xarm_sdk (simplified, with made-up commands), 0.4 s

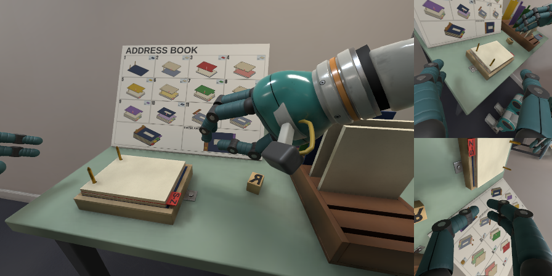R 428 17 117, 47 68 -56, -6 66 75, 13, tips 0 -15 145, 12 15 147, -12 15 146. L 362 315 107, 52 -73 -43, -71 -66 26, 126, tips 0 75 145, 12 -74 147, -12 -74 147. Base. Head 6 27. Camera 198 10 232, 89 10 -45, 11 -99 0
right.set_servo_cartesian([428.2, 16.6, 117.0, 126.9, 20.5, 160.4])
right.set_gripper_position(88)
right.move_thumb(0.0, -15.4, 145.2)
right.move_index(11.5, 14.5, 146.9)
right.move_middle(-11.5, 14.8, 146.4)
left.set_servo_cartesian([362.2, 314.6, 106.5, 148.7, -59.4, -19.4])
left.set_gripper_position(850)
left.move_thumb(0.0, 75.1, 145.4)
left.move_index(11.5, -74.1, 146.5)
left.move_middle(-11.5, -74.1, 146.5)
base.move(0.0, 0.0, 0.0)
head.move(6.4, 26.7)

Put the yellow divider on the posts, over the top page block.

right.set_servo_cartesian([455.6, -24.1, 147.9, 131.0, 28.0, 174.2])
right.set_gripper_position(65)
right.move_thumb(0.0, -13.5, 144.8)
right.move_index(11.5, 11.6, 146.4)
right.move_middle(-11.5, 12.8, 145.9)
base.move(-0.2, 0.0, 0.0)
